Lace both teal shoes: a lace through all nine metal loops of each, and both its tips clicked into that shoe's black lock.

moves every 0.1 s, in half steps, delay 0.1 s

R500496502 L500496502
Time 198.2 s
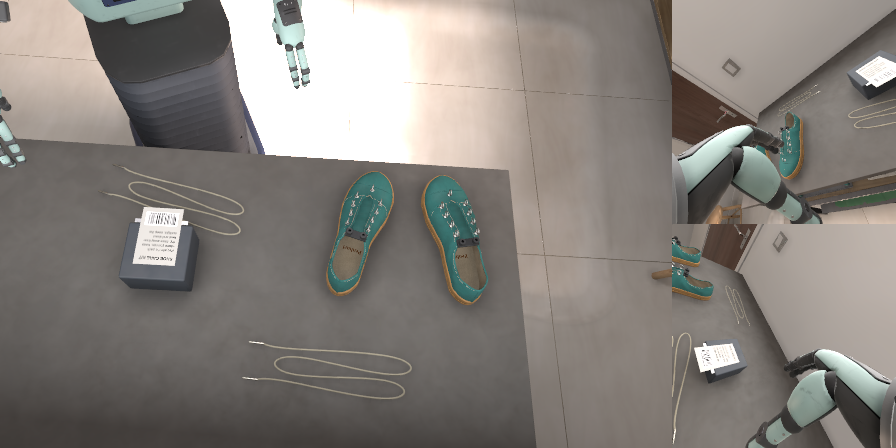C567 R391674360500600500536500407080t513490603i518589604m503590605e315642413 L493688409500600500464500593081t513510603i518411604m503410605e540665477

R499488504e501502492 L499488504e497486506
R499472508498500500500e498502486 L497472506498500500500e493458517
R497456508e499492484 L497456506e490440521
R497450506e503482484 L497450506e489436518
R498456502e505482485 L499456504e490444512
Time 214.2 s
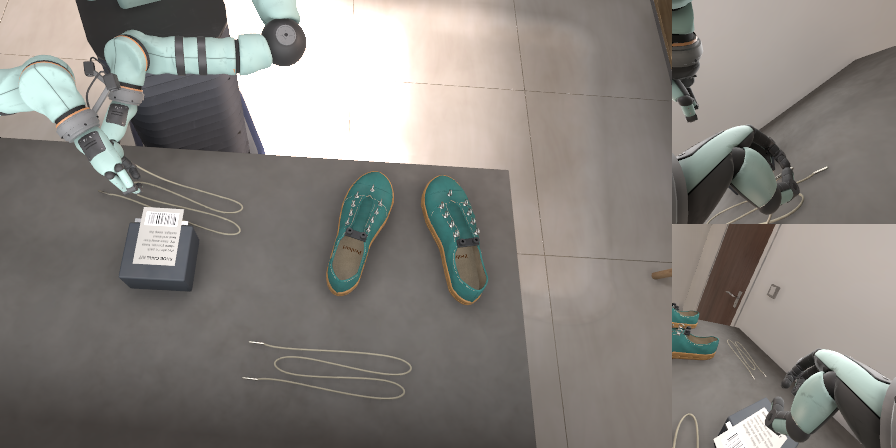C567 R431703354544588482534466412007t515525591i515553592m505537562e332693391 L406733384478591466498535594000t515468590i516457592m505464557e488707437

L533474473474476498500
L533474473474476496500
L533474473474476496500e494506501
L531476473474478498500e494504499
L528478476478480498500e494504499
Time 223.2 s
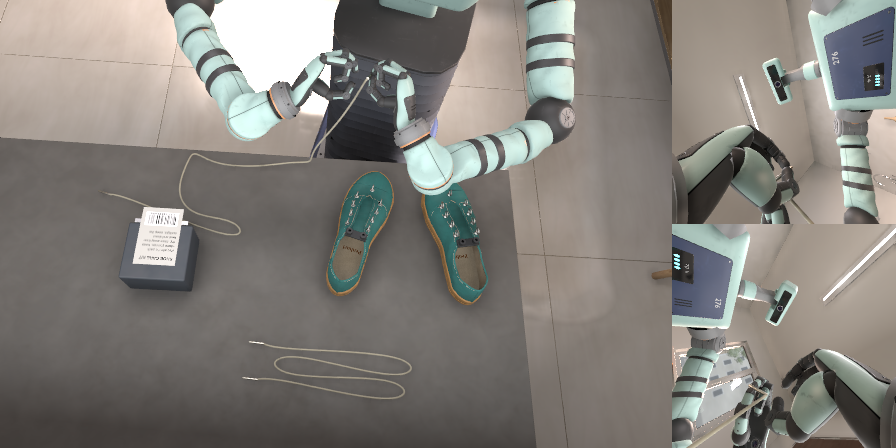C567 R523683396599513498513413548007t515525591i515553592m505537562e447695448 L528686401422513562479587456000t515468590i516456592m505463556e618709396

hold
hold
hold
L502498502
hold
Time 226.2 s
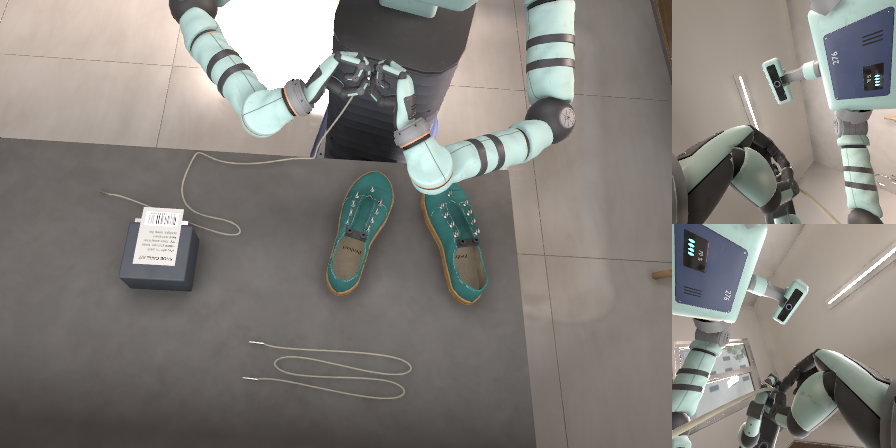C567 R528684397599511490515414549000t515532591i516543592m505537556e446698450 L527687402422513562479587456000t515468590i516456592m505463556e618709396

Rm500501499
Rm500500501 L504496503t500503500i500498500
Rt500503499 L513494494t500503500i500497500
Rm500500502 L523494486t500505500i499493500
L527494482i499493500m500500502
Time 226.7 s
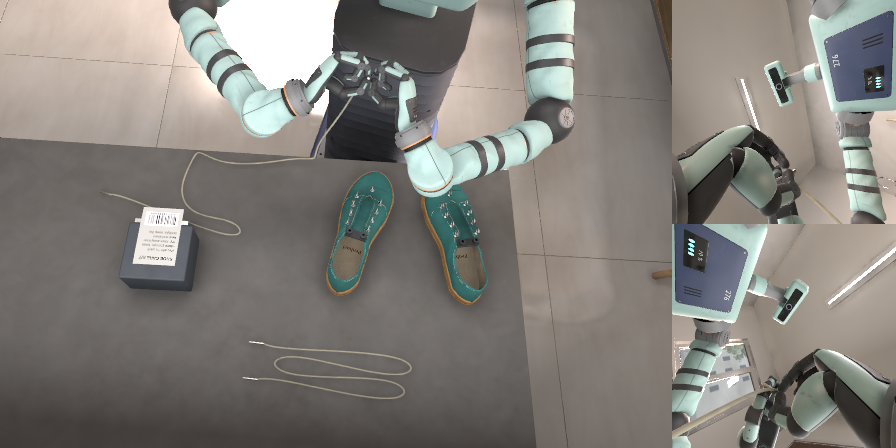C567 R528684397599511490515414549000t515531591i516543592m505537556e446698450 L529686400423511562478587457000t515471590i516453592m505463556e618710396

L527494482m500501504
R498502502510508502500 L519500485507490493500m500500504
R494508499521516506500 L508508487515480486500m500500502
R492508497525520506500 L506512491517476485500m500500502
R492510497527522507500 L506514491517474483500
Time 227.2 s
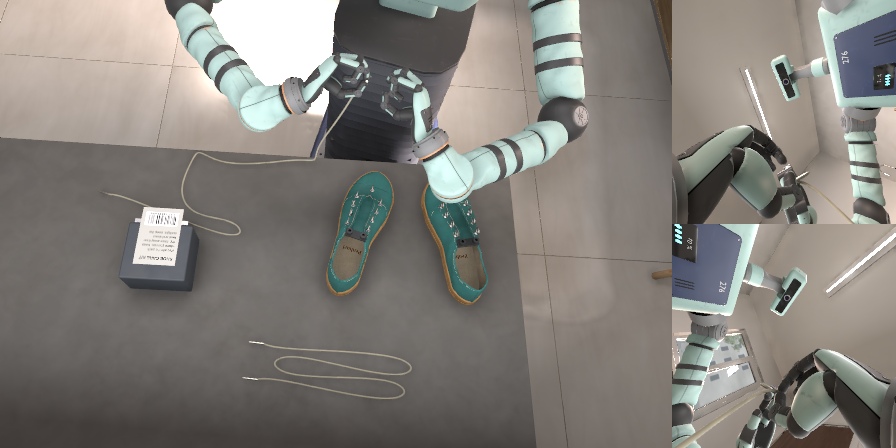C567 R527686396597515483520410539000t515531591i516543592m505537557e443698453 L533687395418512555488591461006t515474590i515447592m505463560e625710397

R492510497527522509500 L506514489517474483500
R492510497527522509500 L506512489517474483500m500500501
R493510495527522507500 L506512489517474483500
R493510495527522507500 L506514489517474483500
R492510497527522507500 L506514489517474483500
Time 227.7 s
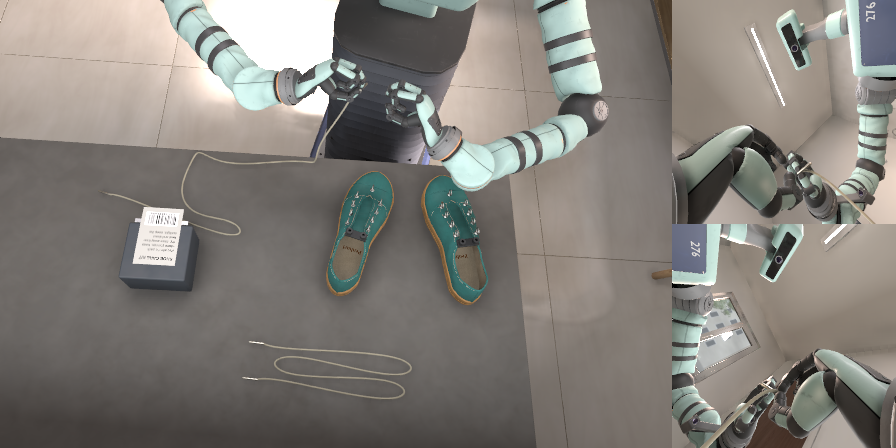C567 R525690394590530468533406505000t515531591i516543592m505537557e436696464 L535693391408521534514597479006t515474590i515447592m505464562e640713403

R492510497527524507500 L504512489519474483500
R493510495527522509500 L504512489519474483500
R493510495527522507500 L504512490517474483500
R493508493527522507500 L504512489517474483500
R493508493527522509500 L504512489517474483500
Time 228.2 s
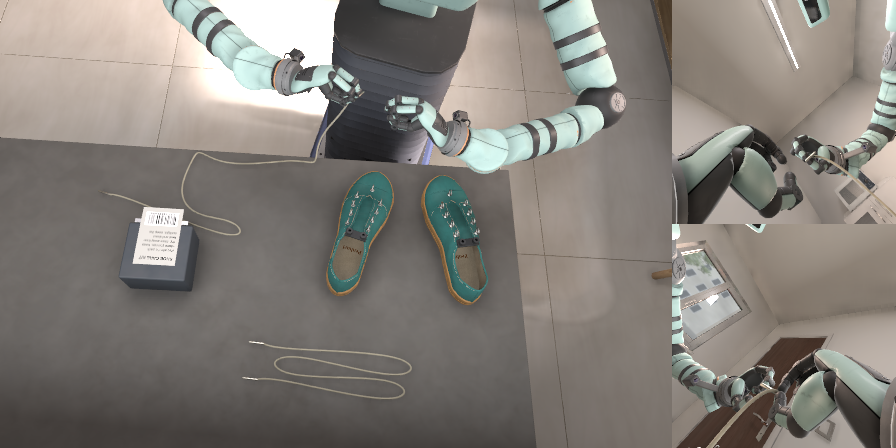C567 R522694392580545460536411473000t515531591i516543592m505537557e432692470 L535697386407532516533594502006t515474590i515447592m505464562e649712407

R495510495527522509500 L504512489517472483500
R493510495527524507500 L504512489517472483500
R493508495527524507500 L504512489517474483500
R493510495527522509500 L502512488517474483500
R493512493525524506500 L502512488517474483500
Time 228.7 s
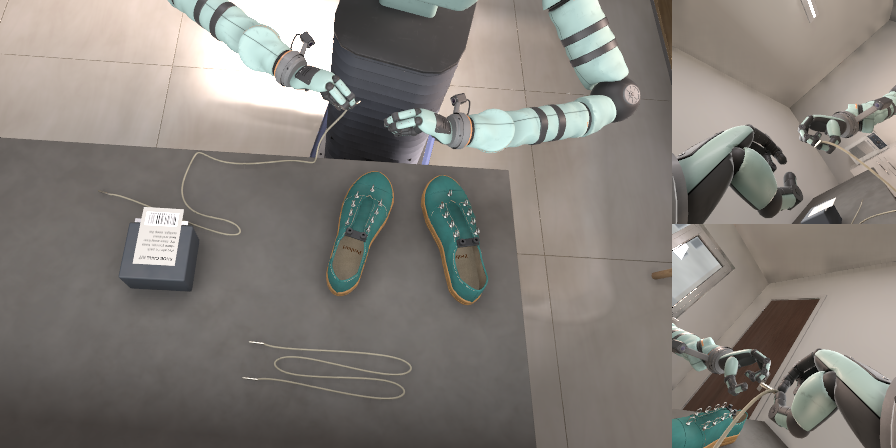C567 R520698389567561458533425443000t515532591i516543592m505537557e430688471 L536702382411546499544585528006t515474590i515447592m505464562e654709409

R493512491524526504500 L502512488517474481500
R491514490522528504500 L502510488517474481500
R489518492520530503500 L502510488515474482500
R489518492518532503500t500504498 L502512488515474482500
R490518490516532503500i500496498m500500499 L502512488517474481500
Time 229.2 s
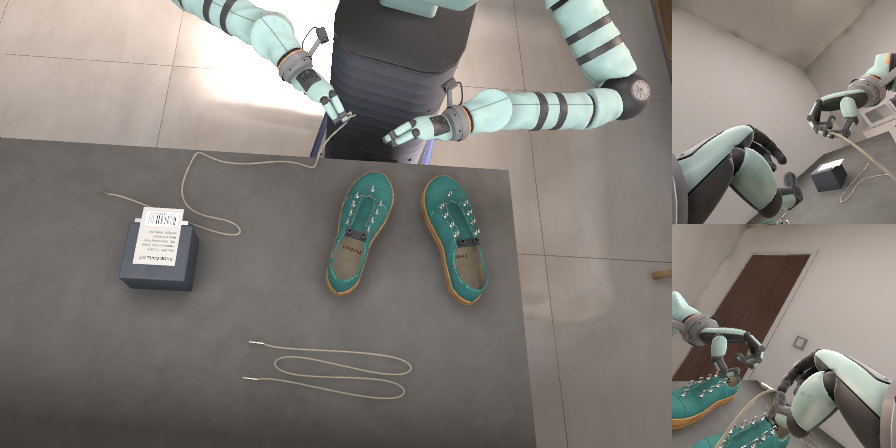C567 R516704386553572456516440422000t515532591i516543592m505537557e432695470 L537707378422561487547571552006t515474590i515447592m505464562e654704406

R490518488516532503500 L502510486517474481500e484474477
R490518488516534503500t501505498i501495497m500500498 L502512486517474481500e480478476
R490518488516534503500m500500498 L502512486517472483500e473484477
R490516490518532503500m500500498 L500510488517472483500e470486477
R490516490518532503500m500501498 L500512488517474481500e465490478
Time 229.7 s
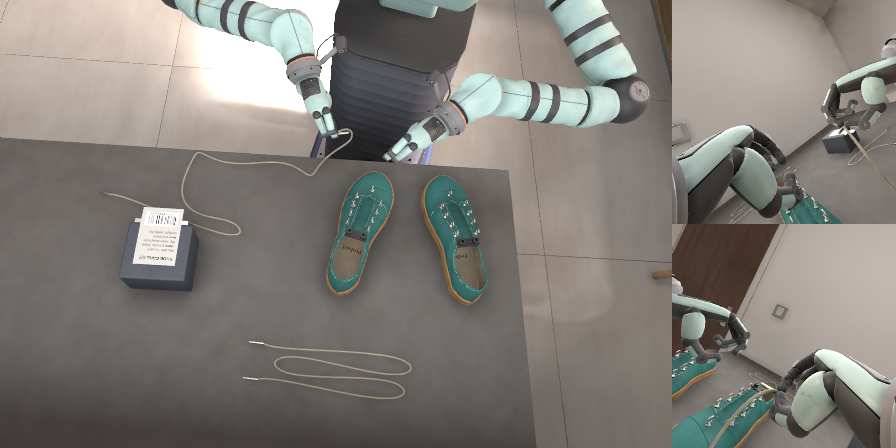C567 R513710382538580454491453412000t515532591i517543592m505537554e437701464 L538711373438576482541552575006t515474590i515447592m505464562e649699401

R490518488518532503500 L500512486517474481500
R490518488516530503500 L502510486517476481500
R491516490514528502500 L502510488515478482500
R495508495510518504500 L501506494508484489500
L500498500
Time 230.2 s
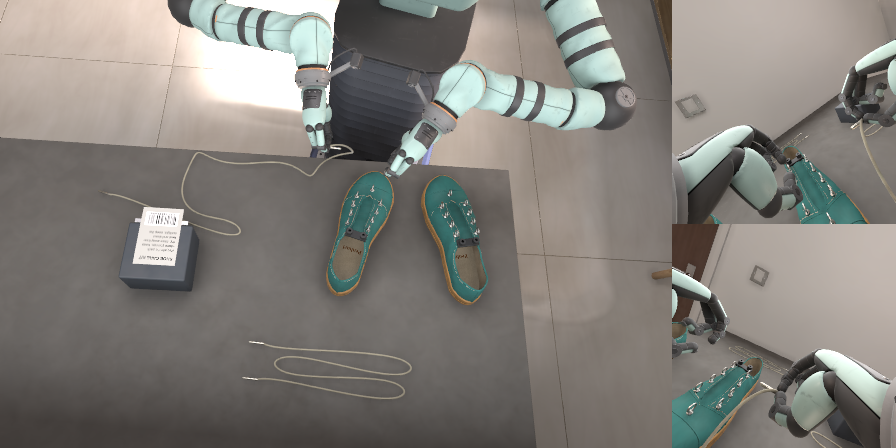C567 R510715379525587457470465411000t515532591i517543592m505538553e443704456 L538715369454587482531535588006t515474590i515447592m505464562e640697396

R502496502500502500500t500503498i500496497
Rt500503499i500497498m500499501 L500496502500500500500
Rm500499502
Ri500497498m500499503
hold
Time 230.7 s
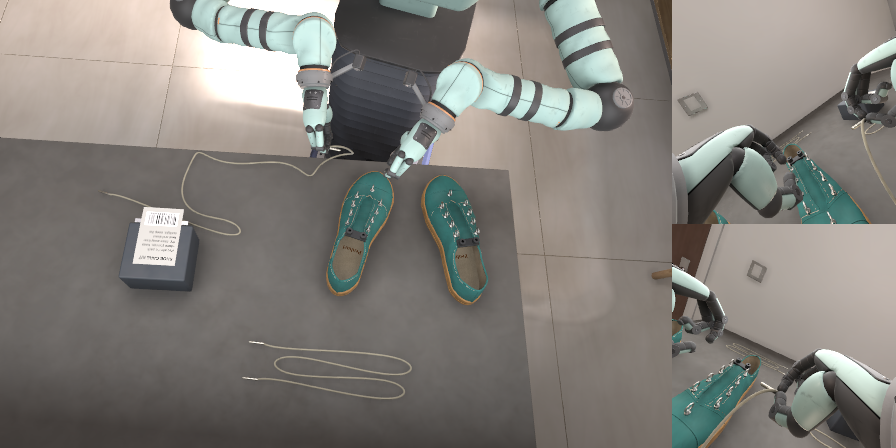C567 R510715379525587457469465411000t515532591i517543592m505537555e444704456 L538715369454587482531535589006t515474590i515447592m505464562e640697396

R500498502
R498498502
L500496502
hold
hold
hold
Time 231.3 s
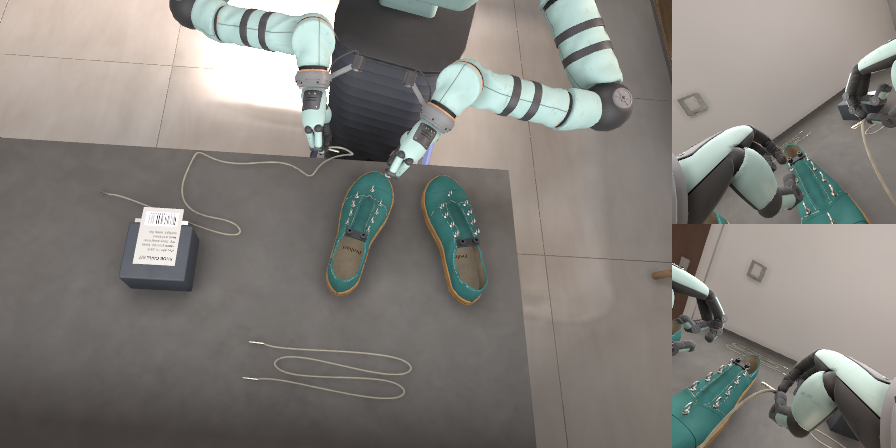C567 R509715379525587457469465411000t514532591i516543592m505537556e444704456 L538715369454587482531535589006t515474590i515447592m505464562e639697396

R511488498489500502500 L510490502
R519476493479500505500 L520482503
R524470492475500506500 L528474503
R526470490471500505500 L533472499
R526472488468500507500e518516487 L528476501
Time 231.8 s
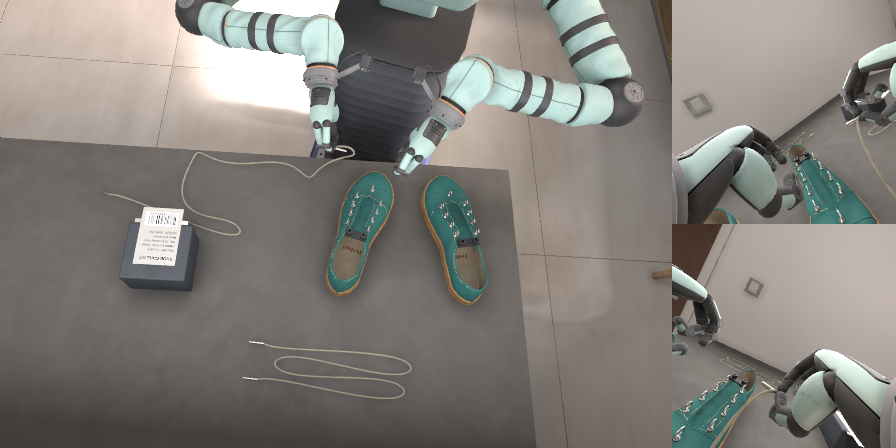C567 R514710376522579442470449419000t514532591i516543592m505537556e447708454 L544711369454587482531535589006t515474590i515447592m505464562e645693397

R526474488468502507500i501496498m500500501e521512485 L518480501
R528474489466502506500t501504498m500501500 L500474500505500495500
R528476489466500506500m500500499 L484468501512500490500
R524480488469500505500 L467462501517498485500
R520482491473500505500i500495497m500500499 L457456501521498481500
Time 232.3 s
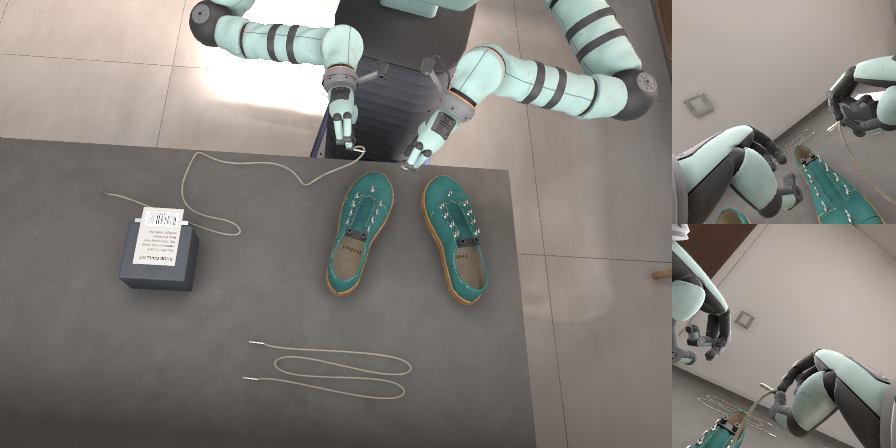C567 R521703372517559421474425439000t515532591i517543592m505537556e453712451 L542704369460591489532525591006t515474590i515447592m505464562e641685393

R511490496483500503500t500505498m500500499 L453460500524498480500
R504494501t501505497m500501498 L451464500521498481500
Rt501504498i501496498 L457474503519500485500
Rt501503498i501497498m500500501 L467482503514500488500
Rm500499502 L482490501507500493500
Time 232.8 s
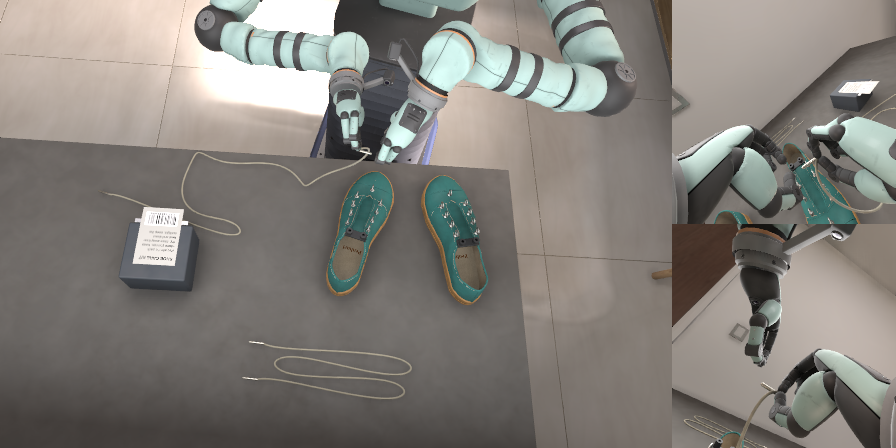C567 R523702371516553417475421444000t515532591i516543592m505538554e455713450 L531697369475597507533502594006t515474590i515447592m505464562e623673388

Rm500499503 L495494503
hold
hold
hold
hold
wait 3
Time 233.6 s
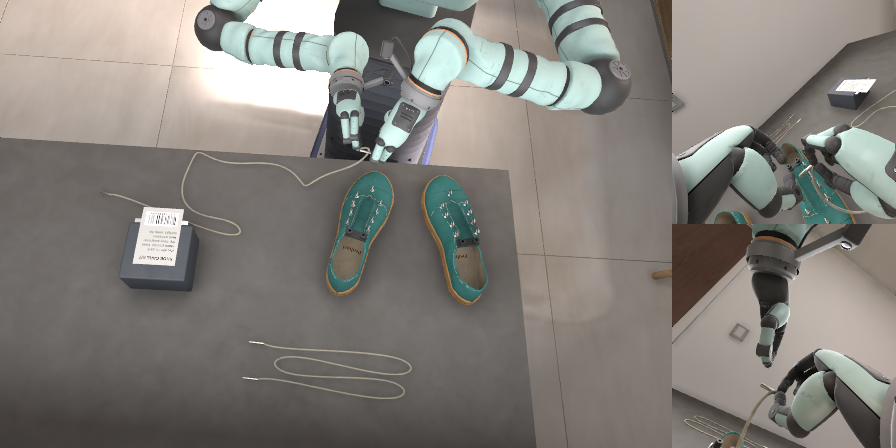C567 R523702371516553417475421444000t515532591i516543592m505537557e455713450 L530696369476597508534501594006t515474590i515447592m505464562e622672388

L495510503503492505500
L489522504505488507500
L487524506503490505500
L491520507504494503500t500498500i500503500
L495510503t500496500i501505500
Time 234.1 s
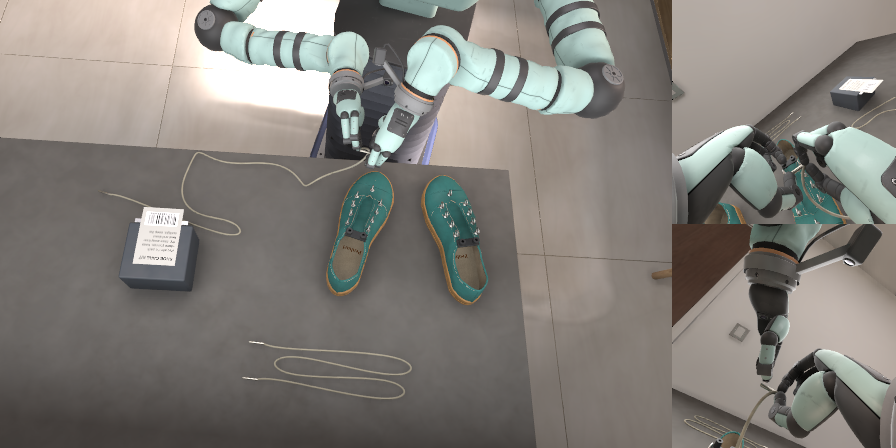C567 R523702371516553417475421444000t515531591i516543592m505537557e455713450 L528702370472596509527499596006t515474590i515447592m505464562e620675387

L500502502504500501500t500496500i501505500
Lt500497500i501506500
Lt500498500i500505499
Lt500497500i500505499
Lt500497500
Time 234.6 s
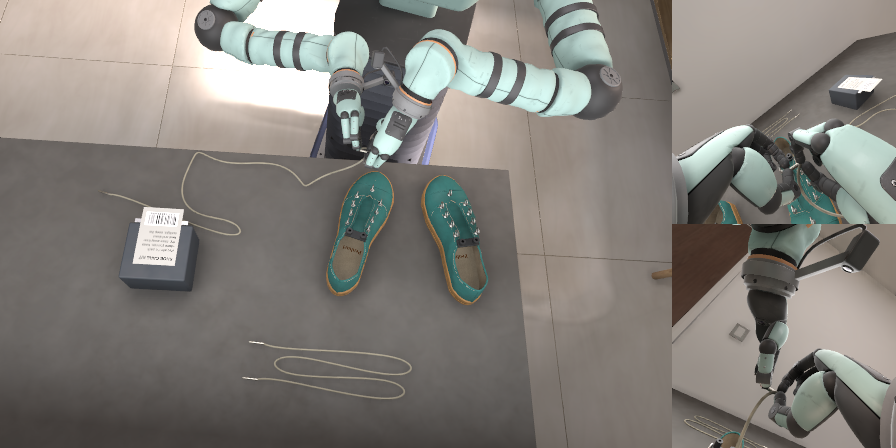C567 R523702371516553417475421444000t515531591i516543592m505537557e455713450 L528702370472595511527497596000t515469591i516456592m505463562e620676387

Lt500496500
Lt500499499
Lt500497497i501504497m500500499
Lt501494496i502507495m500500497
Rt500503499
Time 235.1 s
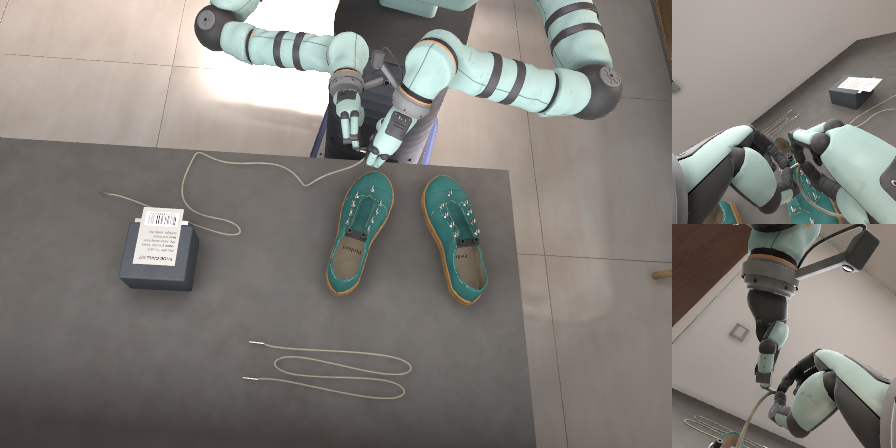C567 R523702371516553417475421444000t515532591i516543592m505537557e455713450 L528702370472595511527497596000t515468590i517456591m505463561e620676387

R502496502502500500500t500501499i500500499m500500502 Li500507496m500500497
R502498500504500499500t500497500i499506500m500500504 Lt500494497i497506497m500500497
Rt500495500i498509500m500500505 Lt501496497i497504498
R499496504t500494500i499509500 Lt501497498i498502499m500500497
R492492511i499505500 Lt501497499i500503499
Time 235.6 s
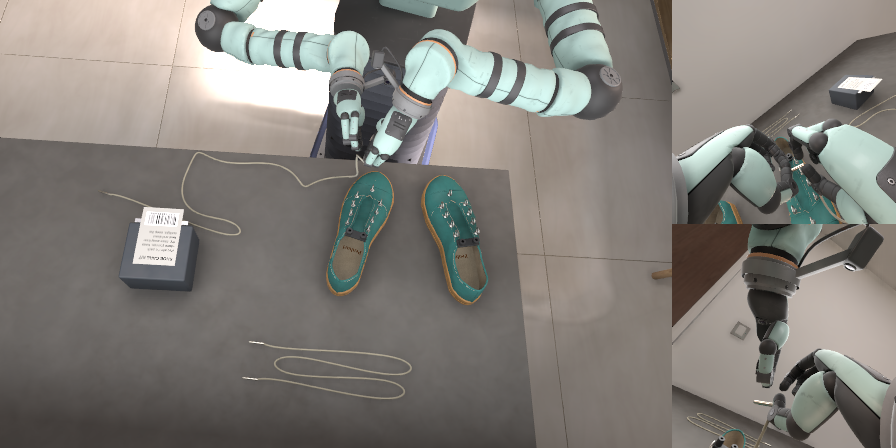C567 R523702371516555418474422443004t515527590i515551592m505537562e455713450 L528702370472595511527497596000t515467590i517459590m505463557e620676387

R486488520t500498500e480490509 Lt500496499m500500498
R485482526505500495500 Lm500499498
R485480526510500490500 L500496502498500498500t501495498i501504498
R493484517515498486500 L500494502495502491500m500499498
R501492506517498483500 L500494502491504484500
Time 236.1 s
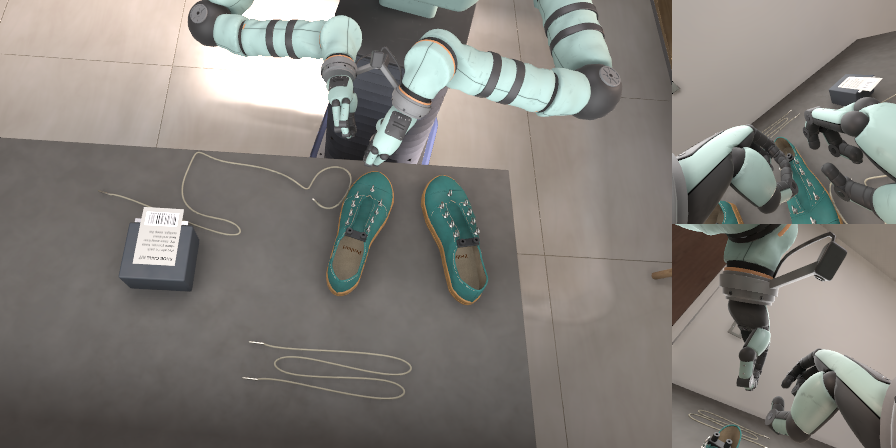C567 R519698376521559422470428437007t515525590i515553592m505537562e451712452 L528702370475596510527498596000t514467590i517459591m505462553e619675387

R505498495517500485500 L500496502487504482500t501498499i500501499m501500500
R506504489515500486500 L500496502489504482500m500501502
R505502493508500491500 L500496502494504489500m500501503
Lt500498499
Li500501499m500500502
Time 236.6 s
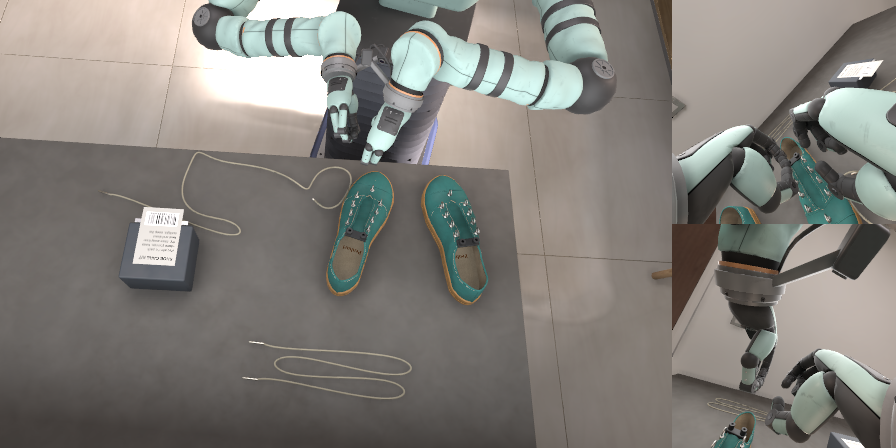C567 R520699375527564428463438431007t515525590i515553592m505537562e454713451 L528702369487599503530501595000t514467590i517458591m506463556e615671387

hold
R502498502 Lm500500501
hold
R497504506504500501500e493494503 L510502502499500506500t500499499i500500499m500500501
R491516515510500500500e488496510 L524508500496502513500t500503500i499495501m500500503
R488532522518500501500e483502517 L539512497492504521500t500507501i499490501m500500505
R483546530524498500500e480504523 L547518496491506527500t501508501i499490501
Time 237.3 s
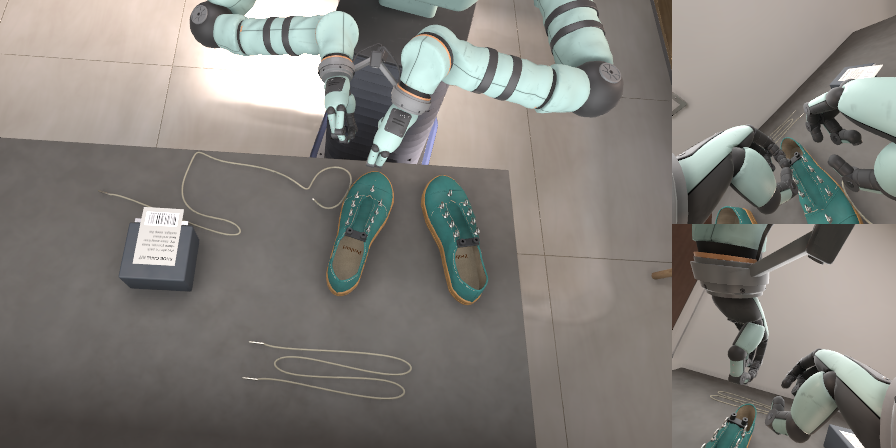C567 R519704377527570434463444426007t515525590i515553592m505537562e452713453 L532704369477597500531507595000t514470590i516453591m506463560e623676388

R482556532528498501500e480504525 L552522495491506531500i499493500
R485564530532498501500e484504524 L554522495491506531500t500502500i499498500
R489564527535498500500e491504519 L549520496491506529500m500500501
R492566525535498500500e494506513 L539518498492504523500
R497570520533498499500e499506508 L527512498493502515500
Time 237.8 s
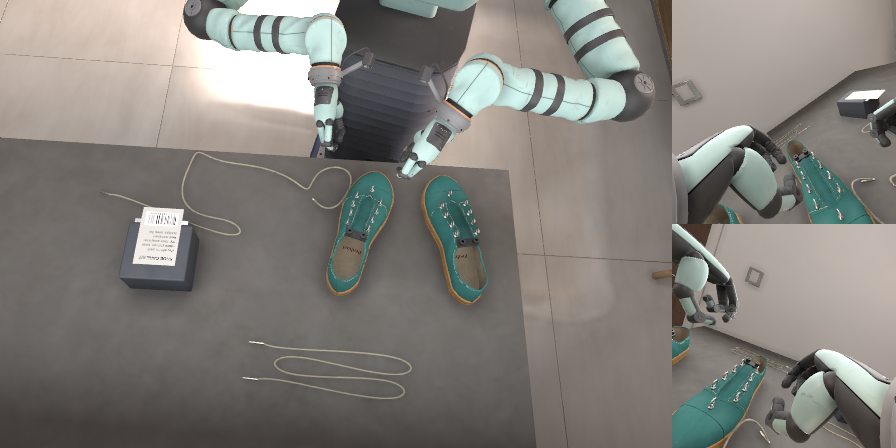C567 R515722385529586457465468412007t515525590i515553592m505537562e448715459 L544710367453588494532524592007t514475591i515447592m506463562e646689397

R501572516533498499500e506508501 L510504500497502508500
R508572514532498501500e511510496
R510570510530498501500e515510492 L500498502
R511560508526498500500e514508490
R509544508520500499500
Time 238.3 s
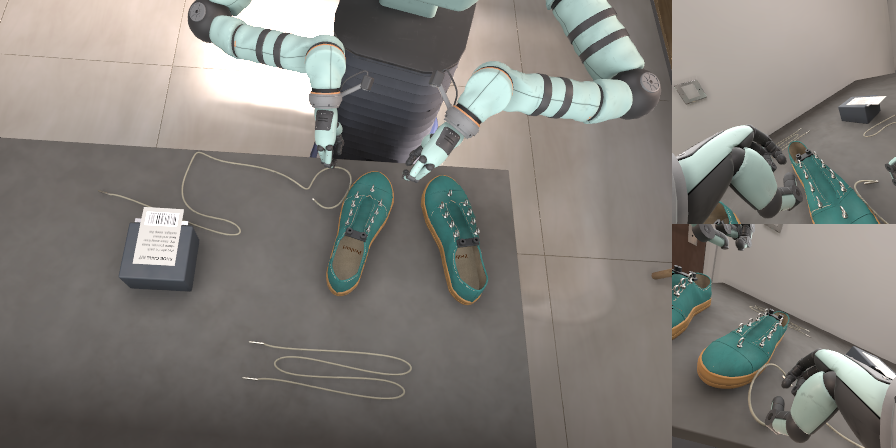C567 R517743389529594484466494406007t515525590i515553592m505537562e450718459 L546711367450586493532526591007t514474591i515447592m506463562e649691398

R505526505512500500500
R502508502
R500498502502500500500 L500496502
R500496502
hold
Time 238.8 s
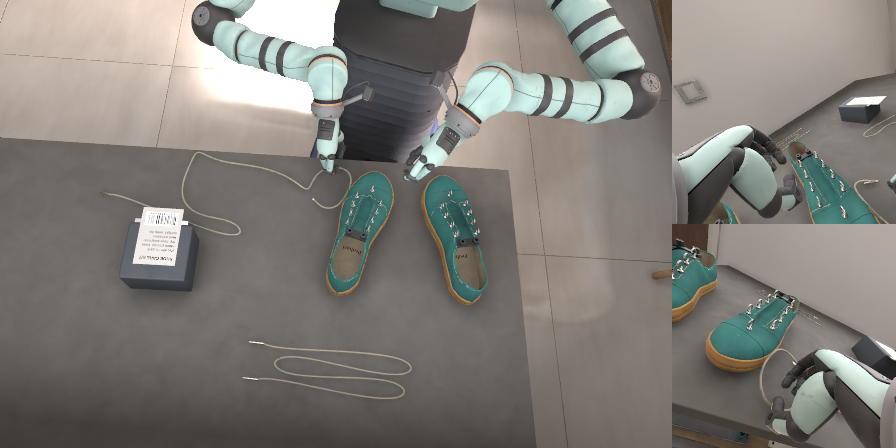C567 R518747390529595490466500406007t515525590i515553592m505537562e452718458 L546710367450586493532526591007t514474591i515447592m506463562e649691398

R500500502
R500504502
R500506502
R500508502
R500508502
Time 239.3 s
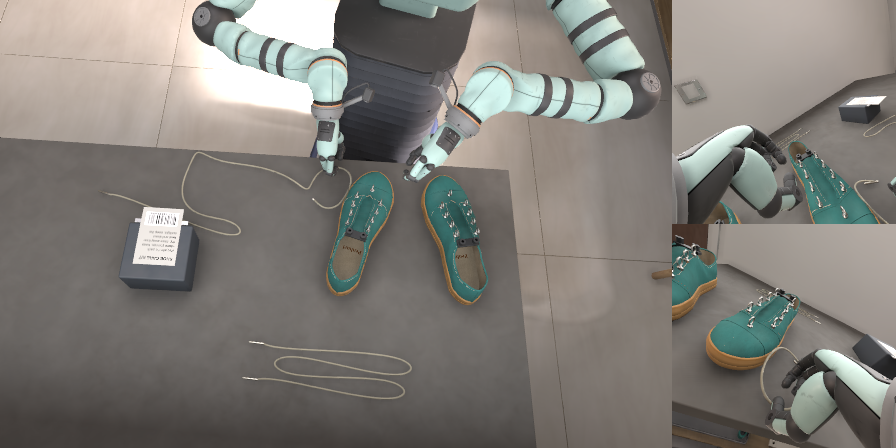C567 R518749390529595490466500406007t515525590i515553592m505537562e452719459 L546710367450586493532526591007t514474591i515447592m506463562e649691398

R500508500
R500510500
R500510502
R500508502
R500508502
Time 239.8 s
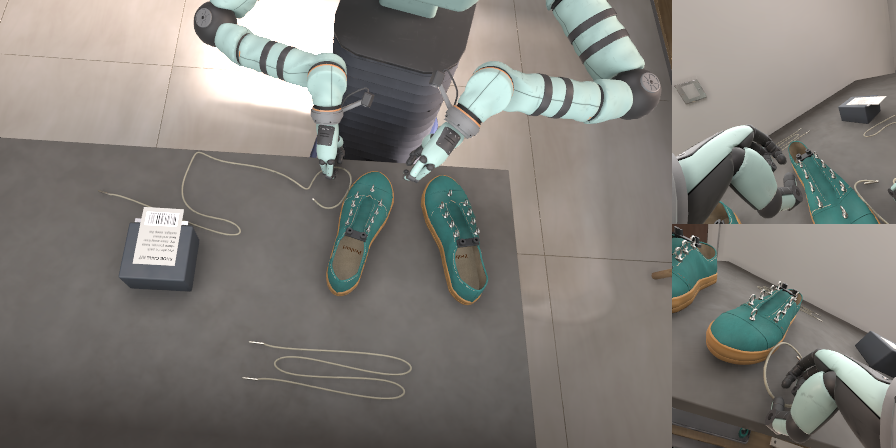C567 R517752389529595490466500406007t515525590i515553592m505537562e452720459 L546710367450586493532526591007t514474591i515447592m506463562e649691398

R500508502
R500508502
R500508502
R500506502
R500496502
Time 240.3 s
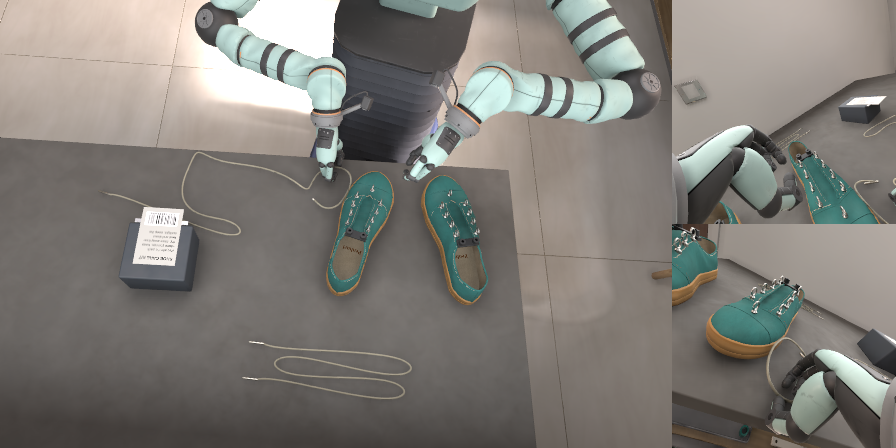C567 R517754389529595490466500406006t515526590i515553591m505537562e453722460 L546710367450586493532526591007t514474591i515447592m506463562e649691398

hold
hold
hold
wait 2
Rt500503500i500497500
Rt500505500i501495500
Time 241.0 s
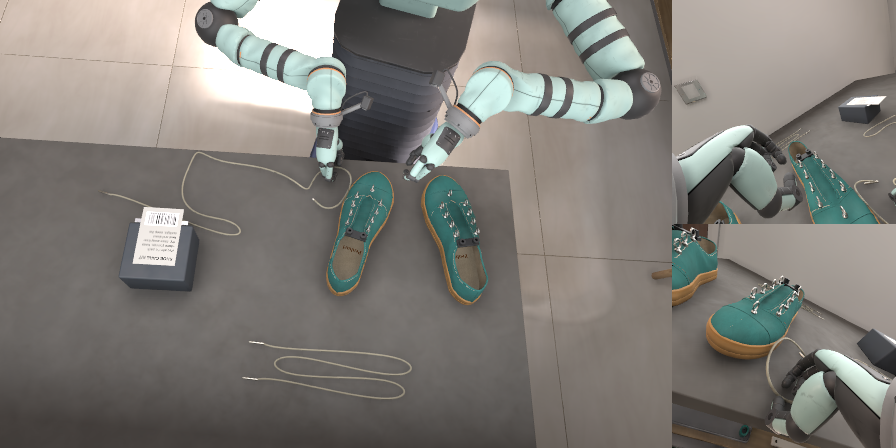C567 R517754389529595490466500406006t515526590i515553592m505537562e453721460 L546710367450586493532526591007t514474591i515447592m506463562e649691398

Rt500505500i501495500
Ri501495500
Rt500502500i501495500
Rt500502500i500495500
Rt500503500i500495499
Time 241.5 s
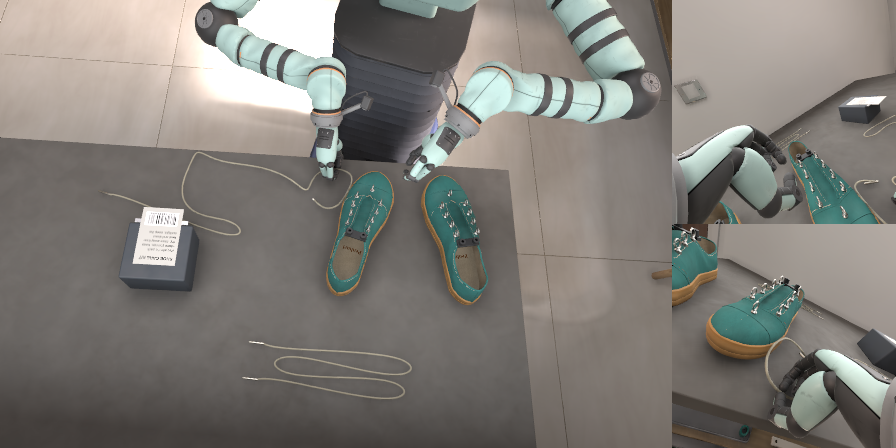C567 R517754389529595490466500406000t515531591i516545592m505537562e453721460 L546710367450586493532526591007t514474591i515447592m506463562e649691398

R500498502t500504500i501495499
Rt500504500i501495498
Rt500500499i500499499
Rt500503498i500496497m500500499
Rt500504498i501495497m500500497
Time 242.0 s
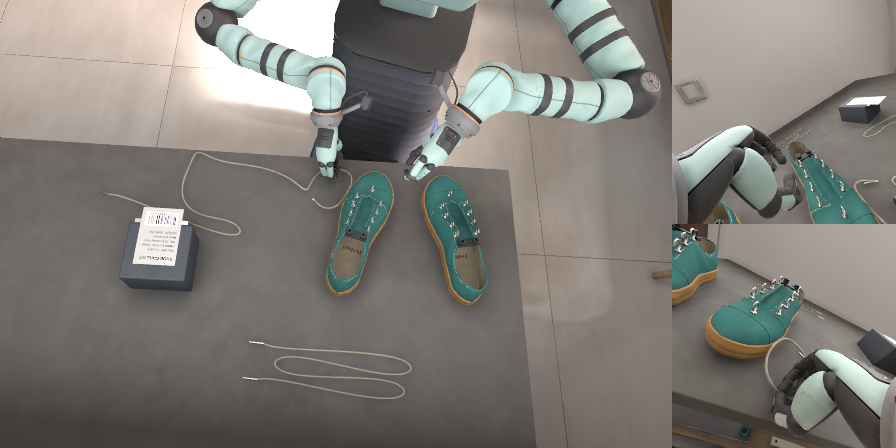C567 R517754389529595490466500406000t515531591i516543592m505537562e452721460 L546710367450586493532526591007t514474591i515447592m506463562e649691398

hold
Rm500500497
Rm500500497
hold
Rm500500497
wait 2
R498486500498498498500
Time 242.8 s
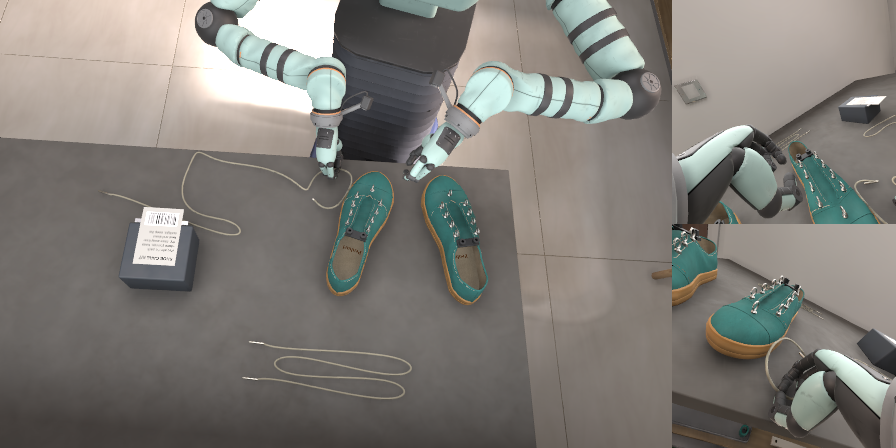C567 R517754389529595490466500406000t515532591i517543592m505537555e452721460 L546710367450586493532526591007t514474591i515447592m506463562e649691398

R492474497
R483462495
R474454496t500503499i500496498m500500501
R466448494
R461450493
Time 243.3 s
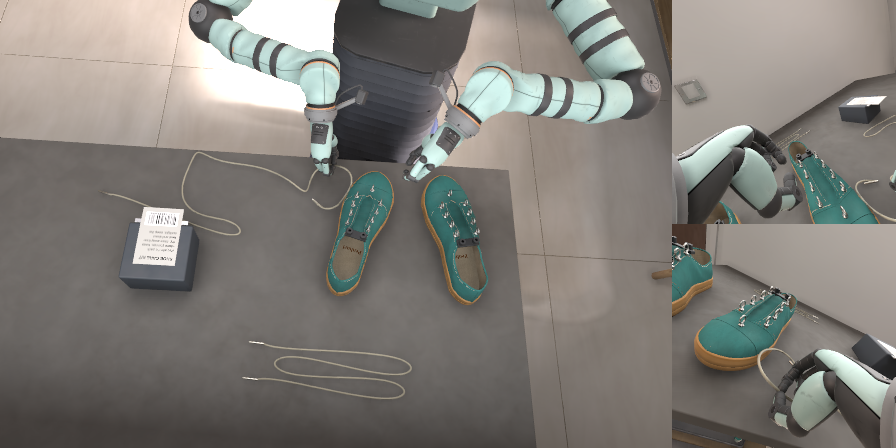C567 R513745388530595490467500406000t515532591i516543592m505537556e448716460 L546710367450586493532526591007t514474591i515447592m506463562e649691398

R453456492t500503498m500500501
R445466489
R437476487
R433486487
R431490486
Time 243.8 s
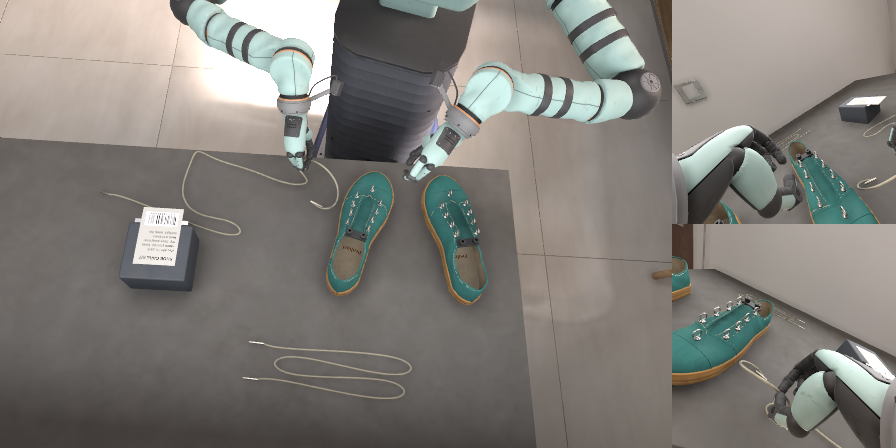C567 R498737384530595490467500406000t515531591i516543592m505537557e440707465 L546710367450586493532526591007t514474591i515447592m506463562e649691398

R431492486
R431496486
R433498489
R437504491
R441510492
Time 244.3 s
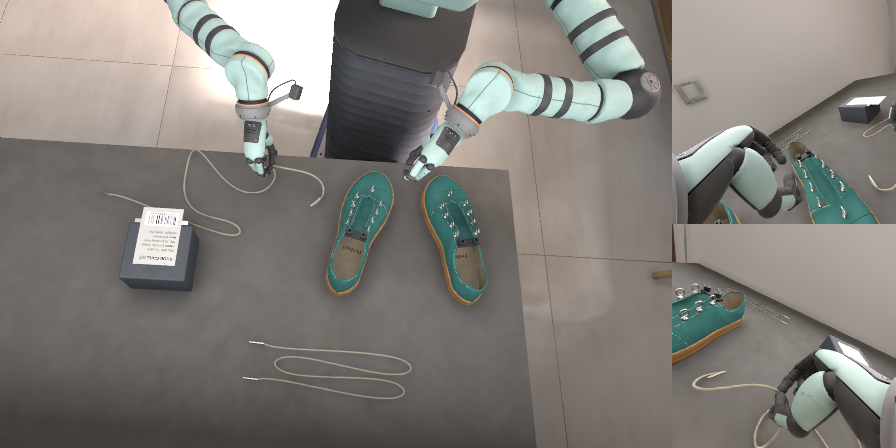C567 R479736380530595490467500405000t515531591i516543592m505537557e434703471 L546710367450586493532526591007t514474591i515447592m506463562e649691398

R444514493
R448516495t500504498
R450520498i501496497
R454522498t500505498m500500499
R456524499
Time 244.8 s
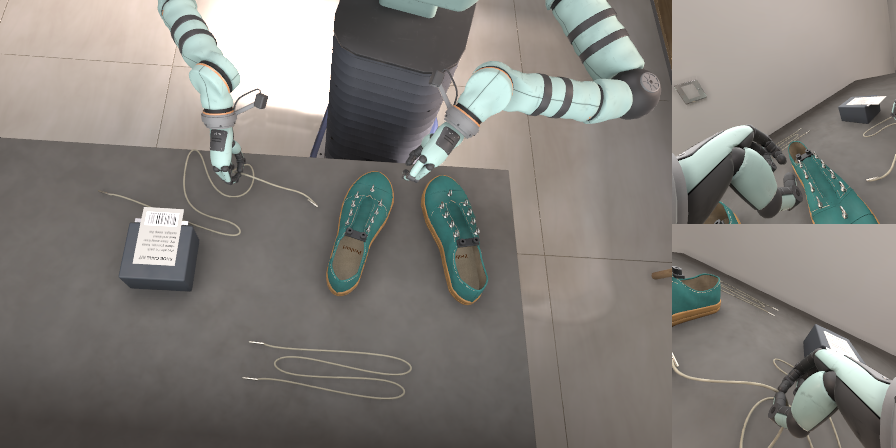C567 R464741378530595490467500405000t515531591i516543592m505537557e433703476 L546710367450586493532526591007t514474591i515447592m506463562e649691398

R456524499
R460522499
R463522502
R467520504m500501499
R471518505
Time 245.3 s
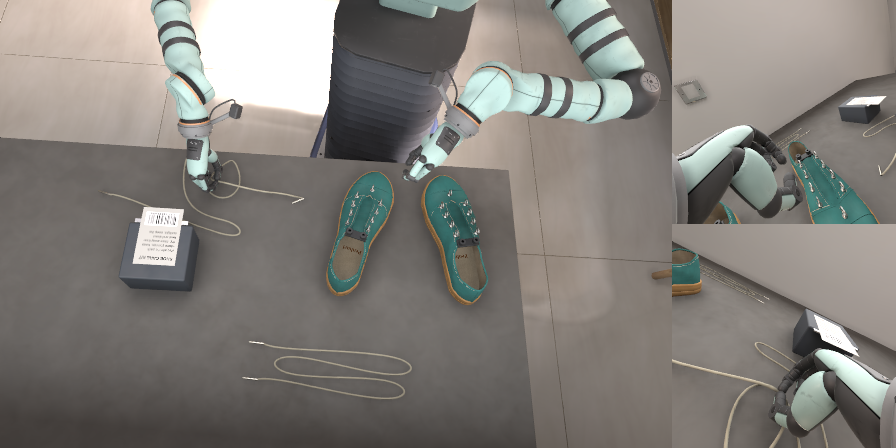C567 R452749378530595490467500406000t515532591i516543592m505537556e432705478 L546710367450586493532526591007t514474591i515447592m506463562e649691398

R475518506t500504498
R479516507t500503499i500496498m500500501
R487508504
Rm500499502
R502496502
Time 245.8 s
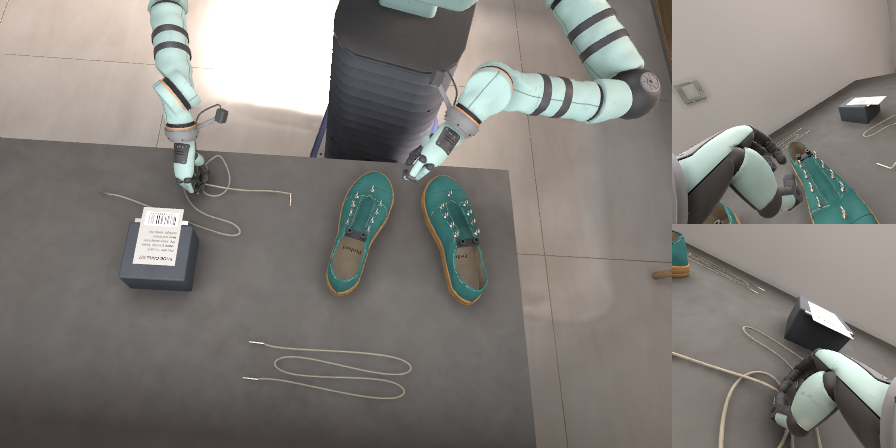C567 R446753379530595490467500406000t515532591i516543592m505537556e433706479 L545710367450586493532526591007t514474591i515447592m506463562e649691398

hold
hold
hold
hold
R504494503
hold
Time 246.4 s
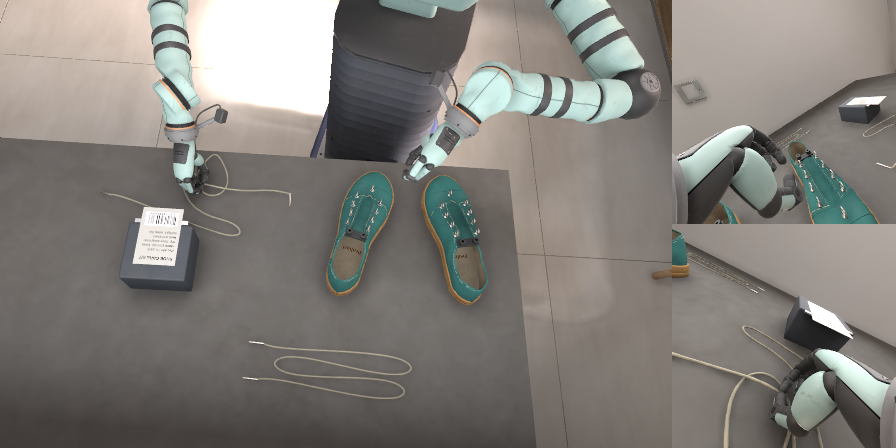C567 R447753379530595489467500406000t515532591i516543592m506537557e432705479 L545710367450586493532526591007t514474591i515447592m506463562e649691398

hold
hold
hold
R489496504
R478496508
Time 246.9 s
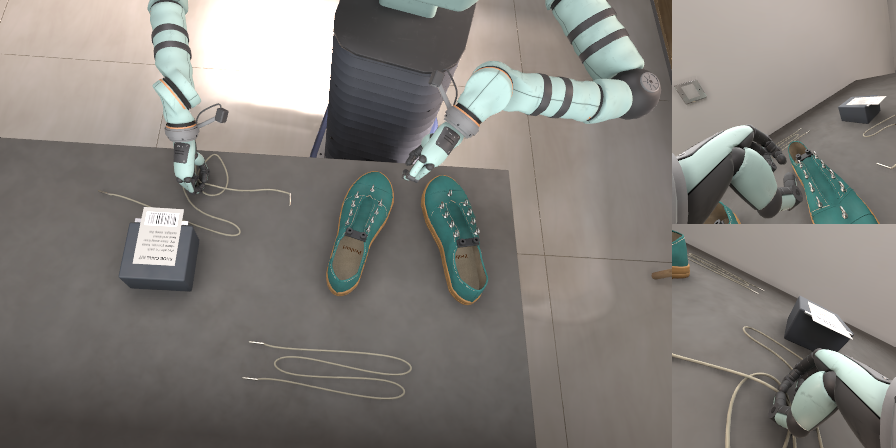C567 R446753379530595489467500406000t515532591i516543592m506537557e432705480 L546710367450586493532526591007t514474591i515447592m506463562e649691398

R474496512
R471496513
R471496513500502502500
R474496512
R474496510
